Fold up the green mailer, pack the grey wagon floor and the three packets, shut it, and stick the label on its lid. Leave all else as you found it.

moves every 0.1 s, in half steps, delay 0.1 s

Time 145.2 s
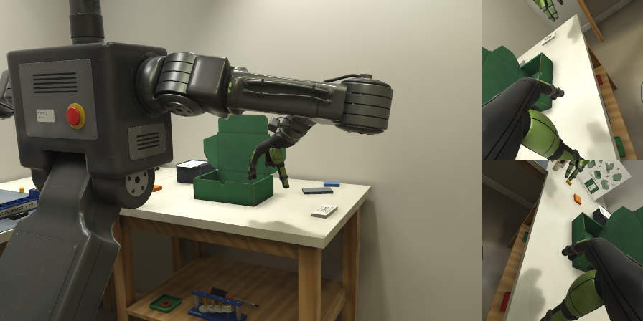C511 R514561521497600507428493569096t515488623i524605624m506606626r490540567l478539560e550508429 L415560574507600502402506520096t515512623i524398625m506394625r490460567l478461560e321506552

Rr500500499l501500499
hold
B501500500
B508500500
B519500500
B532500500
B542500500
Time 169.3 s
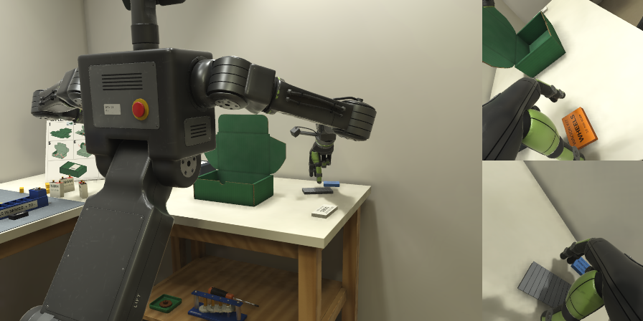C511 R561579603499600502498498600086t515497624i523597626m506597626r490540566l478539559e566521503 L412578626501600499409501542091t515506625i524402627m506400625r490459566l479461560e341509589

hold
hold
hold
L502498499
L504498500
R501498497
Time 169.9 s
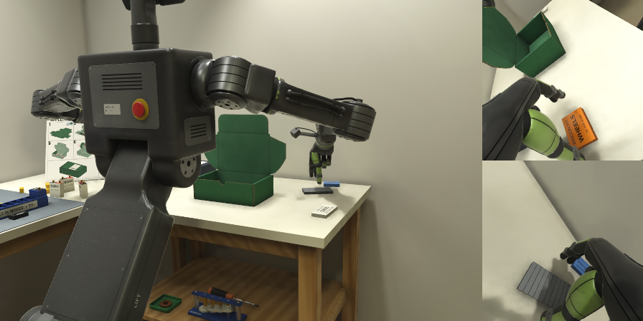C511 R560579603499600502498498600086t515496624i523597626m506597626r490540566l478539559e566521503 L412578626501600499409501542091t515506625i524402627m506400625r490459566l479461560e341509590

hold
hold
hold
R499516498t500512500i500490500m500489500
R501534497
R501536497t500512500i500491500m500489500
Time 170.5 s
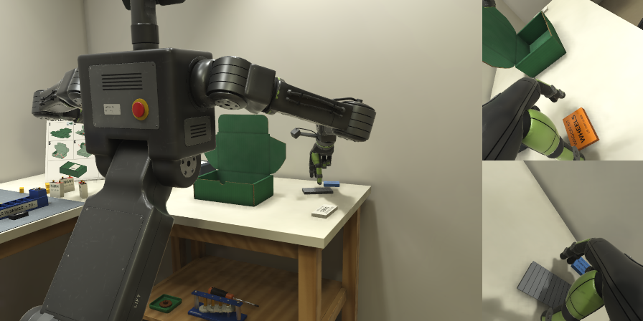C511 R560582603499600502498498600074t515503625i523591626m506591626r490540566l478539559e565523503 L412578626501600499409501542091t515506625i524402627m506400625r490459566l479461560e341510590

R499530498t500511500i500491500m500488500
R499528498t500510500i500490500m500489500
R501524497t500503500i500490500m500494500
R500514496t500498500i500495500m500501500
Rt500503500i500499500m500498500
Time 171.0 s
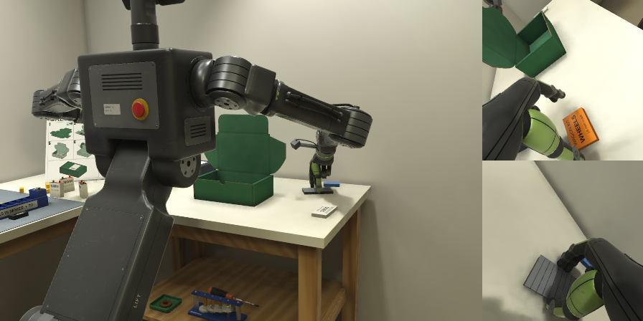C511 R561588603499600503498497600051t515512624i524579626m506578625r490540566l478539559e564525504 L412578626501600499409501542091t515506625i524402627m506400625r490459566l479461560e341510590

Rt500509499i500498499m500496499r500500498l500500498
R501506497m500494499r500500497l501500497
Rt500512499i500497499r500500497
Rt500513499i500496500m500494499r500500497l501501497
Rt501514499m500493499r500500497
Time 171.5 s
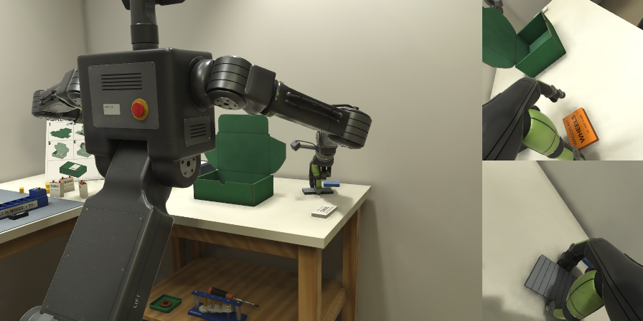C511 R561589603499600502498498600053t515511624i524579625m507579625r490540563l479539557e564525504 L412578626501600499409501542091t515506625i524402627m506400625r490459566l479461560e341510590

Rt501515499i499495500r500500497l500500498
R501504497500500500500t501516498i499494499m499492498r500500497l500500498
R501502497
R501490497
R498474496t501517498r500501498l500501498
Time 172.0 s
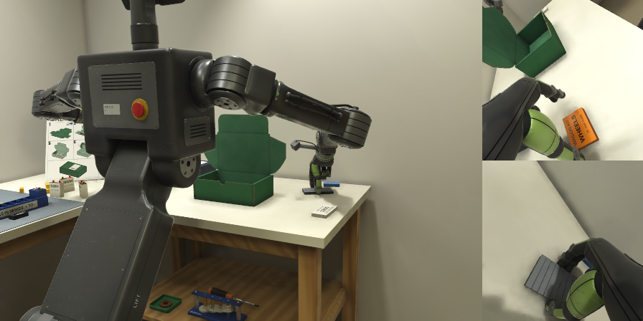C511 R561589603499600501498499600051t515512624i523578625m506578625r490540559l479540553e564525504 L412578626501600499409501542091t515506625i524402627m506400625r490459566l479461560e341510590

R493452495502494499500
R485442492500486500500e512472493
R479436491500480500500r499501499l500501499e512470496
R475442491500478500500e508478498
R483464493500486500500e504488503
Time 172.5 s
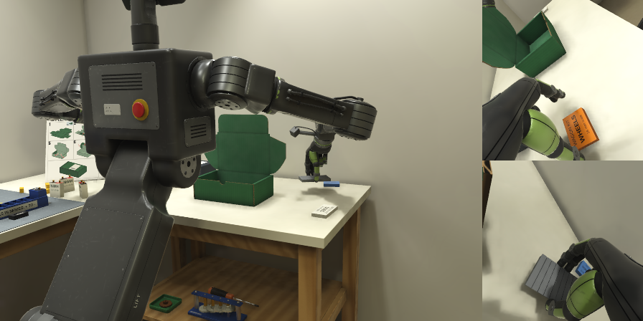C511 R556575601500600502485498599051t516512624i523579625m506578625r490542557l478542551e567519502 L412578626501600499409501542091t515506625i524401626m506400625r490459566l479461560e341510590

Rt500517498r500502499e501496502
hold
hold
R485488463501494502500
R468478426501486502500
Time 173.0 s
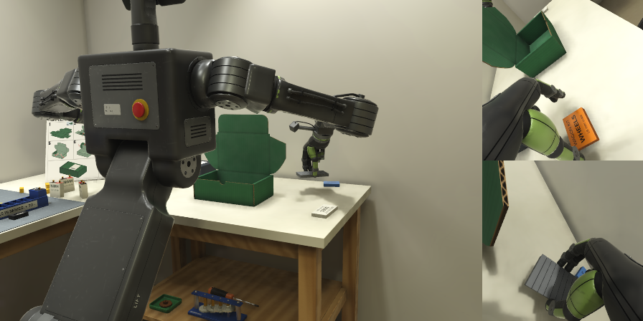C511 R554573599499600501481498598051t515512624i523579625m506578625r490543556l478542551e568518499 L412578627501600499409501542091t515506625i524401626m506400625r490459566l479461560e341510590

R461476410500484500500
R459478409500484500500
R458478411500482500500
R459476413498480501500
R460478415498478501500
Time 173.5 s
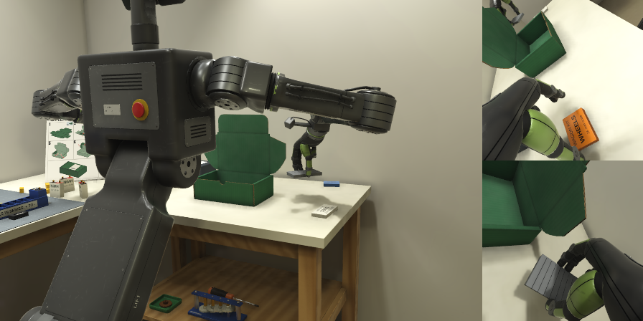C511 R543567575499600502465498594051t515512624i523579625m506578625r490543556l478542551e571513479 L412578626501600499409501542091t515506625i524401626m506400625r490459566l479461560e341510590

R457480423498474501500
R444486466498470501500e502490495
R430494517498470501500
R421500544500474500500
R418500550500478500500
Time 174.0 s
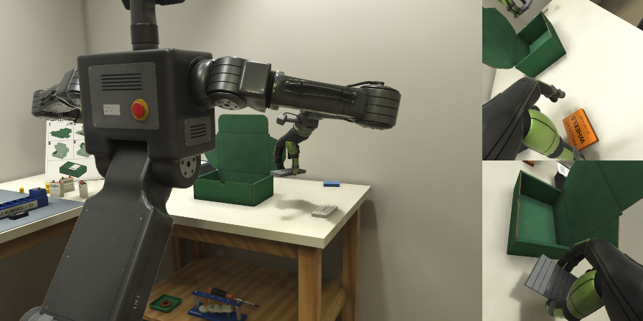C511 R527564570499600501443498582051t515512624i523579625m506578625r490543556l478542551e571513482 L412578626501600499409501542091t515506625i524401626m506400625r490459566l479461560e341510590

R420500549501480502500
R417500548501482502500
R418500546500484500500e479518588
R420502545500486500500e475512586
R428524540500492500500
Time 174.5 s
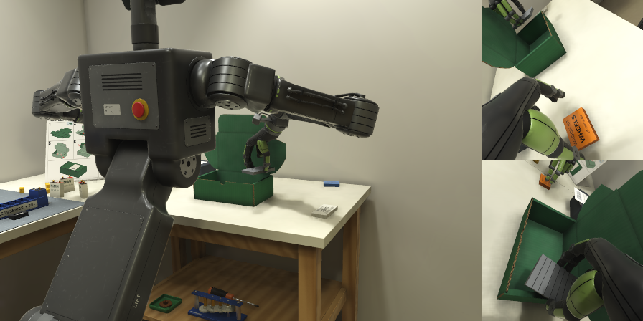C511 R504565584498600500430498571051t515512624i523579625m506578625r490543556l478542551e566519506 L412578626501600499409501542091t515506625i524401626m506400625r490459566l479461560e341510590

R444548532502496499500
R469572514
R491582500
R500566496501500502500
R503544496
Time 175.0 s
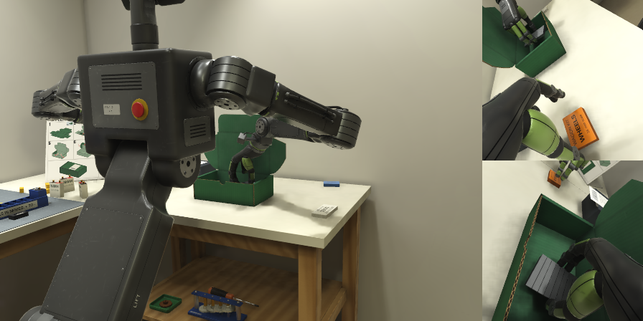C511 R496583588498600500428498570051t515512624i523579625m506579625r490543556l478542551e560528512 L412578626501600499409501542091t515506625i524401626m506400625r490459566l479461560e341510590

R502528499
R501522497
R501512497
hold
hold
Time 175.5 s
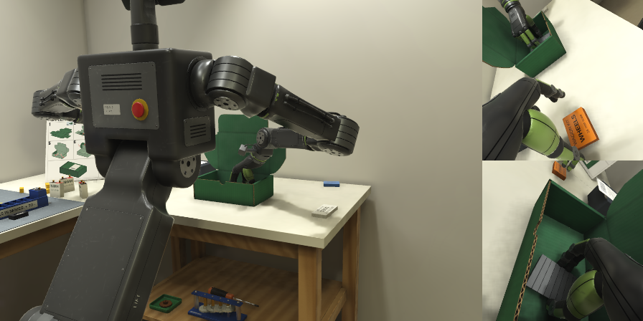C511 R496588588498600501428498570051t515512624i523579625m506579625r490543556l478542551e559531511 L412578626501600499409501542091t515506625i524401626m506400625r490459566l479461560e341510590

Rt500512499i500495500m500493499 L495516498t500495500i500501499m500506500
Rt500504500i500498500m500498500 L488534499t500489500i500507499m500512500
Rt500499500i500501500m500501500 L492536497m500512500
Rt500497500i500503500m500503500 L499528498t500491499i500504498m500512500
R501488497t500495500i500505500m500505500 L499526498t500490499i500507499m500511500
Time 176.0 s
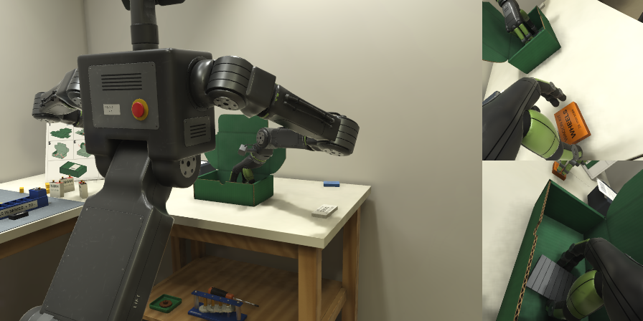C511 R496588588498600501428498570054t515511624i523580625m506580625r490543556l478542551e559531511 L410585627501600499409501542071t515496625i524408626m506412625r490459566l479461560e342511590

R501472497t500489500i500511500m500512500r500498504l500499504 L501524497t500490500i500511500m500505500
R502442499t500492500m500510500r500499503l500499503 L501514497t500501500i500512500m500498500
R503420496t500496500r500498506l501498506 Lt500496500i500499500m500503500
R511412487r500499504l500499503 Lt500490500i500498500m500506499r500500498l500500498
R527416474500498500500r500500504l500500503 Lt501484499i499501500m500508499r500500497
